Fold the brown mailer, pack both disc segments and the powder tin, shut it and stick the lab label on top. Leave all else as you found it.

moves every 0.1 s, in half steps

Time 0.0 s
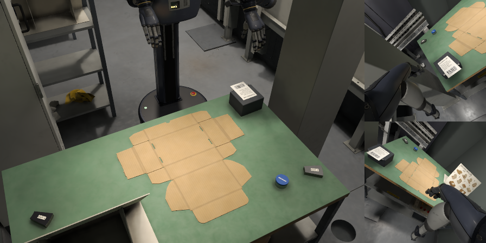C545 R465715592500600500540500408096t515488623i521606624m504606625r487607622l472604602e380659644 L576727600500600500460500592096t515512623i521394624m504394625r487393622l472396602e609715681

hold
hold
R498498500500500498500
R497498497499500496500
R493498496498500493500
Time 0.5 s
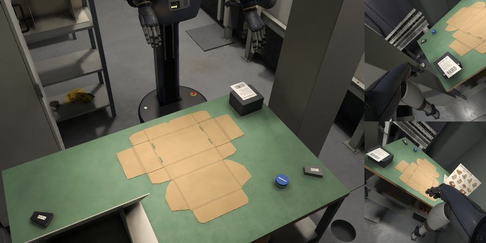C545 R465715591502600500540499408096t515488623i521606624m504606625r487607622l472604602e379660644 L576727600500600500460500592096t515512623i521394624m504394625r487393622l472396602e609715681

R489496495498502491500
R487494493499502489500
R486494490497502487500e469546500
R486494490496502483500
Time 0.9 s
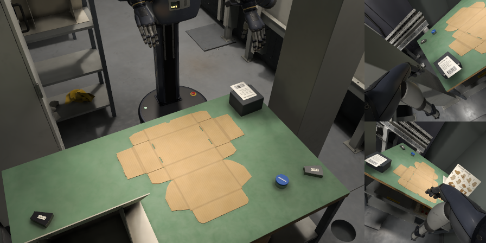C545 R463714590510599498538494408096t515488623i521606624m504606625r487607622l472604602e374667645 L576727600500600500460500592096t515512623i521394624m504394625r487393622l472396602e609715681

R484496490497502481500
R484496490497500481500
R486496490495500478500
R490498489496502476500
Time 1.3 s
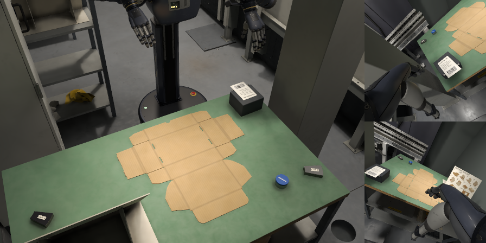C545 R460713587528596494535484408096t515488623i521606624m504606625r487607622l472604602e366683645 L576727600500600500460500592096t515512623i521394624m504394625r487393622l472396602e609715681

R491504487496502474500
R491508485496500474500
R493514486498500477500
R498522483499502479500e504606491
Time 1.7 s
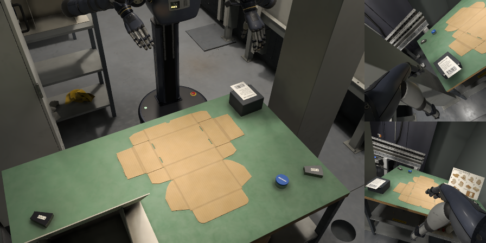C545 R459714584544590492532477408096t515488623i521606624m504606625r487607622l472604602e362706644 L576727600500600500460500592096t515512623i521394624m504394625r487393622l472396602e609715681

R505532481503500482500e519612482
R518542480503498486500e534612474
R532552481507494489500e545604470
R549556486508490494500e559598464
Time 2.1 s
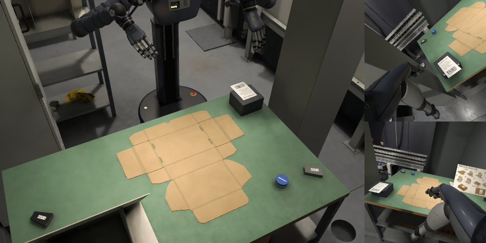C545 R464725580555584498531477408096t515488623i521606624m504606625r487607622l472604602e369730639 L576727600500600500460500592096t515512623i521394624m504394625r487393622l472396602e609715681

R567558495507486498500e573590457
R584556501505480503500e585578452
R600552511504476507500e596564448
R612546523501472513500e603548446
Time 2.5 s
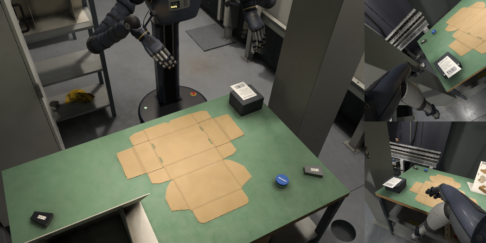C545 R481736581552585508544481412096t515488623i521606624m504606625r487607622l472604602e388748628 L576727600500600500460500592096t515512623i521394624m504394625r487393622l472396602e609715681

R616540532497470518500e607532445
R614534540495468521500e606518449
R606526544492468523500e603504454
R595520547490470524500e595494460
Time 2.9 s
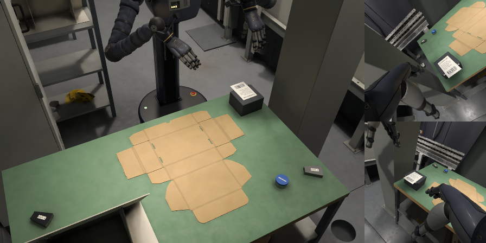C545 R508744590532593516569489429096t515488623i521606624m504606625r487607622l472604602e411752617 L576727600500600500460500592096t515512623i521394624m504394625r487393622l472396602e609715681

R583516548486472523500
R573514546484472523500
R562510541484476523500
R550506538484480521500
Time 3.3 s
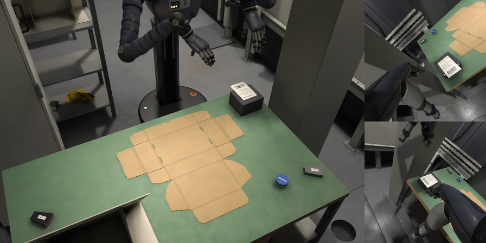C545 R523748600512599509583495445096t515488623i521606624m504606625r487607622l472604602e429748610 L576727600500600500460500592096t515512623i521394624m504394625r487393622l472396602e609715681

R541504533485482517500
R532502527488486514500
R522502518491490510500
R515502512492492506500
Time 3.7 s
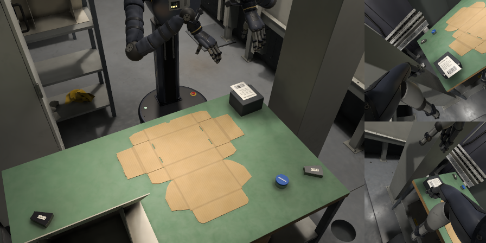C545 R529748604501600501589500454096t515488623i521606624m504606625r487607622l472604602e439745608 L576727600500600500460500592096t515512623i521394624m504394625r487393622l472396602e609715681

R508500508495494503500
hold
hold
hold
Re517522513
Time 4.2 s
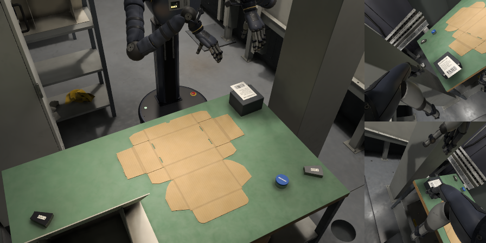C545 R530748605500600500590500455096t515488623i521606624m504606625r487607622l472604602e441744608 L576727600500600500460500592096t515512623i521394624m504394625r487393622l472396602e609715681

Re536548530
R502500500e546550537
R502500500500500502500e547548541
Re547544541
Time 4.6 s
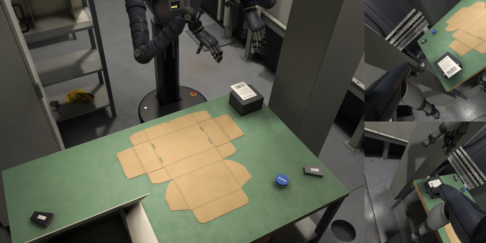C545 R530748605500600500590500455096t515488623i521606624m504606625r487607622l472604602e450755615 L576727600500600500460500592096t515512623i521394624m504394625r487393622l472396602e609715681

Re530528528
hold
hold
hold
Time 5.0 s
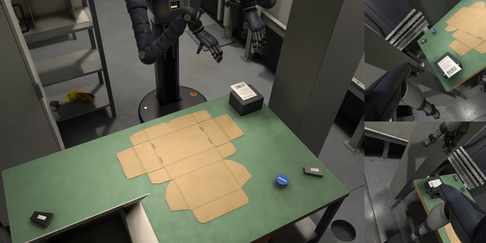C545 R530748605500600500590500455096t515488623i521606624m504606625r487607622l472604602e454758619 L576727600500600500460500592096t515512623i521394624m504394625r487393622l472396602e609715681

Lm500501500
Li498500500m500515500r500508501l500501501
Li496500500m500547485r500538496l502520507
Li495500500m501555465r502563471l505552499
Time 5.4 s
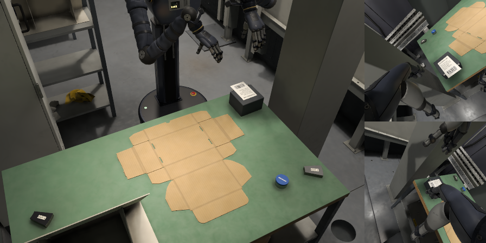C545 R530748605500600500590500455096t515488623i521606624m504606625r487607622l472604602e454758619 L576727600500600500460500592093t515512623i519394624m504414624r487406623l472400605e609715681

Lm502542453r502554450l507563471
Li498500500m502518464r502527451l505542452
Lr501505473
Ll500500484
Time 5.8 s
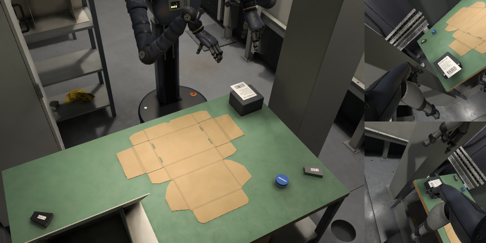C545 R530748605500600500590500455096t515488623i521606624m504606625r487607622l472604602e454758619 L576727600500600500460500592072t515512623i516395624m506456576r490460569l478462565e609715681

Lr501500498l501500498
Rm500499500 Lm500500499r500500498l501500498
Ri498500500m500485500r500492501l500499501
Ri496500500m500453485r500462496l502480507
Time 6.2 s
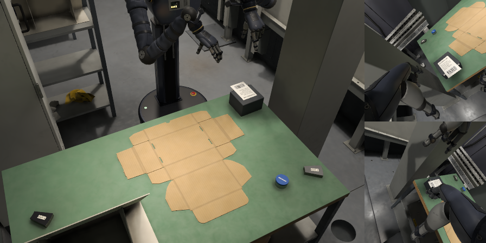C545 R530748605500600500590500455096t515488623i521606624m504603625r488605622l472604602e454758619 L576727600500600500460500592072t515512623i516395624m506456574r490460566l479462561e609715681

Ri495500500m501445465r502437471l505448498
Rm502458453r502446450l507437471 Ll500500499
Ri498500500m502482464r502473451l505458452
Rr501495472
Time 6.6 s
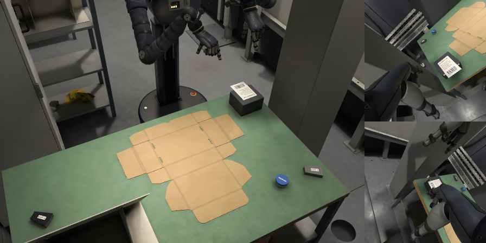C545 R530748605500600500589500455072t515488623i516604624m506544577r489540572l479537570e454758619 L576727600500600500460500592072t515512623i516395624m506456574r490460566l479461560e609715681

Rl500500482
hold
Rm500500499r500500499l501500498 B500500498
B500500491
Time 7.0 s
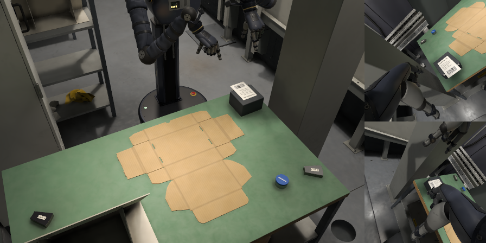C545 R529748605500600500589500455072t515488623i516605624m506544575r490540567l479538560e454758619 L575727599500600500461500592072t515512623i515395624m506456574r490460566l479461560e609715681

Rl500501499 B500500482
B500500472
R496500499 L496500499 B500500463
R496500499 L496500499 B500500454
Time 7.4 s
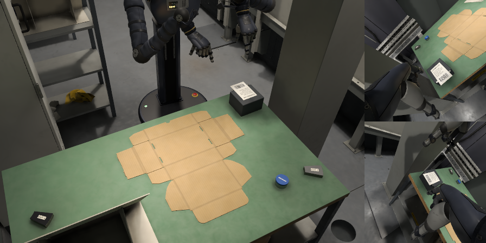C545 R518748601500600500585500447072t515488623i516606624m506544574r490540566l478539560e446758621 L564727591500600500470500595072t515512623i515395624m506456574r490460566l479461560e605715671

R496500499 B500500447
L496498499 B500500440
R498500501500502500500 B500500434
B500500430
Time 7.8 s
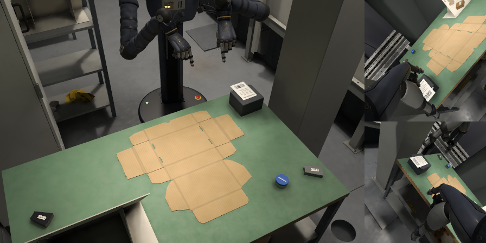C545 R495748596500600500572500431072t515488623i516606624m506544574r490540566l478539560e428758629 L537727577500600500488500599072t515512623i515395624m506456574r490460566l479461560e594715649

B500500426
B500500423
B500500421
B500500421
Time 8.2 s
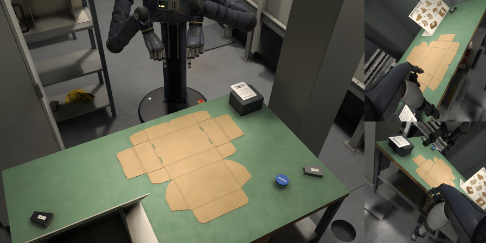C545 R465748596500600500554500416072t515488623i516606624m506544574r490540566l478539560e408758644 L502727568500600500512500599072t515512623i515394624m506456574r490460566l479461560e574715624

B500500421
B500500423
L500500500 B500500426
B500500430
